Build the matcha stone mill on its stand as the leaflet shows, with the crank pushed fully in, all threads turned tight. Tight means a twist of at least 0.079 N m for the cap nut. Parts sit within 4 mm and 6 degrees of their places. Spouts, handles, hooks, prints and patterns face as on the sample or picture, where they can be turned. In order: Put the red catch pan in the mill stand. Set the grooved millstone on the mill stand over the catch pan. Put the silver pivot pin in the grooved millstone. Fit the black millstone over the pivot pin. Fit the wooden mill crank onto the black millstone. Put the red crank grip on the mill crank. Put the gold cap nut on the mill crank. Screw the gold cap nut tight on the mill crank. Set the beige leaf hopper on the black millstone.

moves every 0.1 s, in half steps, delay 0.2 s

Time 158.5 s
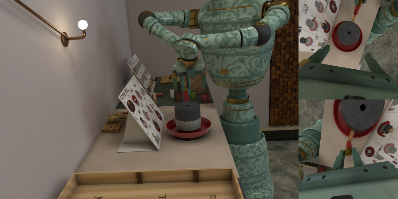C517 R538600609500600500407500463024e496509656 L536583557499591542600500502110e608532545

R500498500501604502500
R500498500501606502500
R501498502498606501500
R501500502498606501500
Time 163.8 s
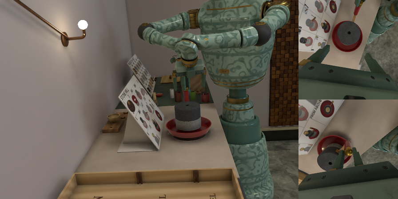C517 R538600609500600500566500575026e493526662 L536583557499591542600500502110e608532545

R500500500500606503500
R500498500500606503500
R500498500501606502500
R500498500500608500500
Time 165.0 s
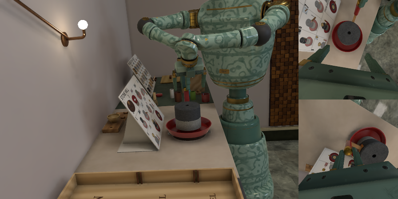C517 R538599609500600500552500415025e494518659 L536583557499591542600500502110e608532545

R501498502500542500500
R501498502500584500500
R500498500501604502500e505476488
R500500500501606502500
R500500500501608502500
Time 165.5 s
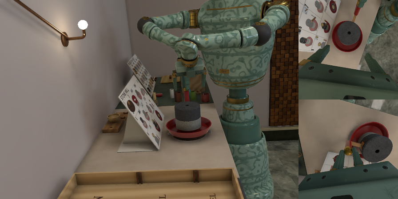C517 R538599609500600500526500403025e494517659 L536583557499591542600500502110e608532545

R500500500500608500500
R500500500500606500500
R500500497500606500500
R500500497501606502500
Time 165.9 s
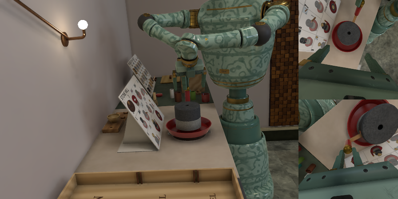C517 R538599610500600500451500413025e495513657 L536583557499591542600500502110e608532545

R498500494498600501500
R497500490498566501500
R495500488498528501500
hold
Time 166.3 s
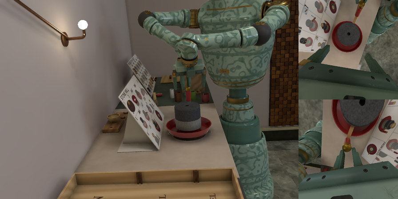C517 R539599611500600501405501468022e496509656 L536583557499591542600500502110e608532545

hold
hold
R500500497500500500500
hold
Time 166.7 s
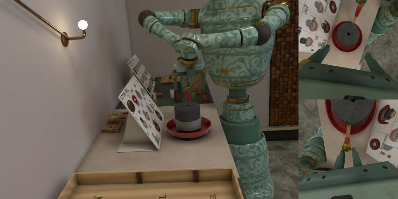C517 R539599611501600502402501480022e496509656 L536583557499591542600500502110e608532545

hold
hold
hold
R498498494498500501520
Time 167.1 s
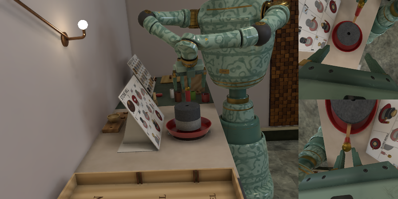C517 R539600611501600503402502480021e496509655 L536583557499591542600500502110e608532545

hold
hold
hold
hold
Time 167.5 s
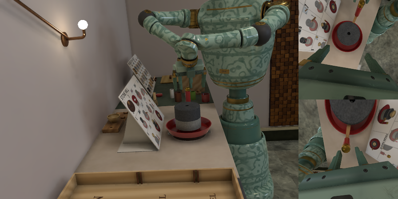C517 R539599611501600503402501480041e496508655 L536583557499591542600500502110e608532545

R503500497
R503500492497500500500
R504498486496500501500
R503498482496500501500
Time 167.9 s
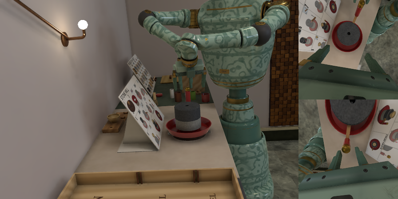C517 R539600610501600503402501480041e496509655 L536583557499591542600500502110e608532545

R503500482
R502500487498500501500
R502500493
hold
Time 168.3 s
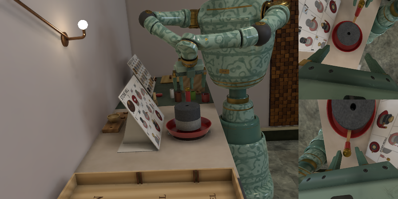C517 R539600607500600500402500480041e497509653 L536583557499591542600500502110e608532545

R501498502497500500500
R501498502
hold
hold
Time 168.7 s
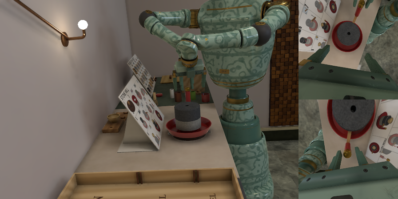C517 R540599606500600499402499480041e497509653 L536583557499591542600500502110e608532545

hold
R501502504
R502502509
R502502509
R502502509
hold
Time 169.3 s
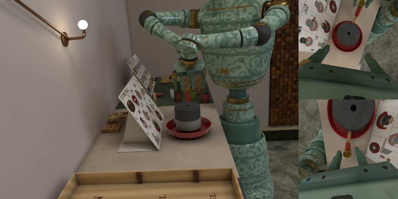C517 R540600607500600499402499480041e497509654 L536583557499591542600500502110e608532545

hold
hold
R501500502500500500480
hold
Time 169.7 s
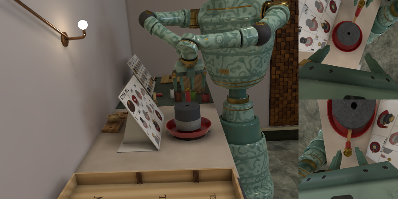C517 R540600608500600499402499480041e496509654 L536583557499591542600500502110e608532545

hold
R500500500
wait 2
R500500500500504500500
R500500500500512500500
